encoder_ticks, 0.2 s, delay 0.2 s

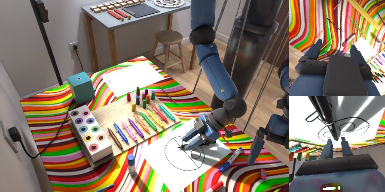R joints -54 13 63 -40 -81 103, 431 28 31, 49 -41 -77, 64 77 0, 29. L joints 7 6 119 -3 -105 7, 507 281 249, 34 9 -94, 26 -97 0, 94. Torso joints 751. Base. Camera 905 205 711, -57 -47 -67, -64 77 0
1430,2191,2761,1589,1123,3219,29,2132,2113,3402,2017,859,2123,94,751,0,0,2048

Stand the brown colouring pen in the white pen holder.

1513,2150,2916,1684,1081,3177,23,2132,2114,3400,2017,859,2123,94,751,0,0,2048
